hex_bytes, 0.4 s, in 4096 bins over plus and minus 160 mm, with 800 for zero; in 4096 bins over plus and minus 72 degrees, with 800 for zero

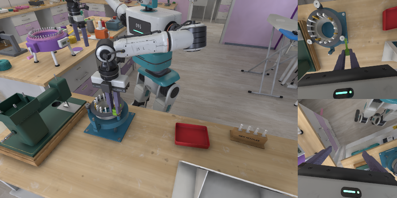R -447 382 1062, 0 100 0, 66 0 -75, 128. L -137 459 479, -1 100 -1, 97 1 -24, 17. Base. Camera 685, 1 64 77, 100 -2 0

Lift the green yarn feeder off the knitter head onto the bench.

8008008008008008000008C6BF6B8E8037FE7C8FFF800800800
